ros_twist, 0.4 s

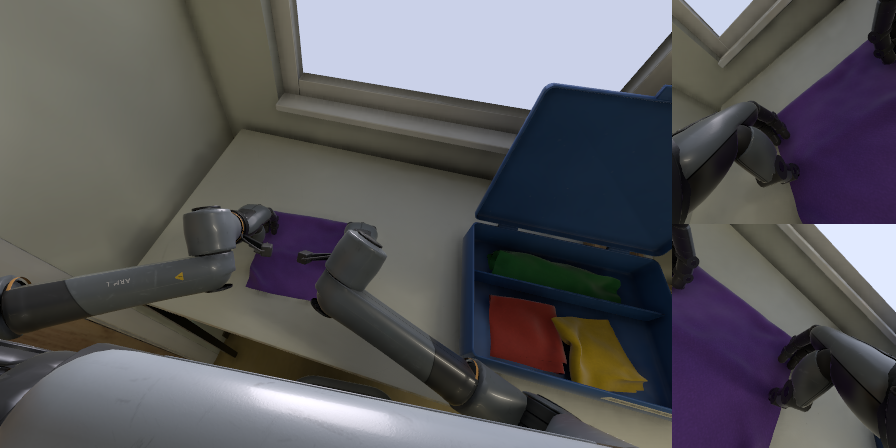R 427 28 817, 0 0 -100, 100 -4 0, 41, tips 17 18 124, 26 76 125, 6 75 125, -15 76 121. L 434 236 817, 0 0 -100, -100 4 0, 40, tips 17 -18 124, 26 -75 125, 6 -75 124, -15 -76 121. Base. Head 10 56. Camera 118 12 1398, 55 10 -83, 17 -99 0

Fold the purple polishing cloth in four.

right_twist: {linear: {x: 0.002, y: 0.002, z: 0.003}, angular: {x: 0.00, y: 0.00, z: 0.00}}
right_gripper: {position: 0.042}
right_thumb: {thumb_x: 0.003, thumb_y: -0.002, thumb_z: 0.000}
right_index: {index_x: 0.000, index_y: 0.000, index_z: 0.000}
right_middle: {middle_x: 0.000, middle_y: 0.000, middle_z: 0.000}
right_ring: {ring_x: 0.000, ring_y: 0.000, ring_z: 0.000}
left_twist: {linear: {x: -0.001, y: -0.001, z: -0.002}, angular: {x: 0.00, y: -0.02, z: 0.00}}
left_gripper: {position: 0.042}
left_thumb: {thumb_x: -0.001, thumb_y: 0.002, thumb_z: -0.001}
left_index: {index_x: 0.000, index_y: 0.000, index_z: 0.000}
left_middle: {middle_x: 0.000, middle_y: 0.000, middle_z: 0.000}
left_ring: {ring_x: 0.000, ring_y: 0.000, ring_z: 0.000}
cmd_vel: {linear: {x: 0.000, y: 0.000}, angular: {z: 0.000}}
head: {pan: 0.00, tilt: 0.00}
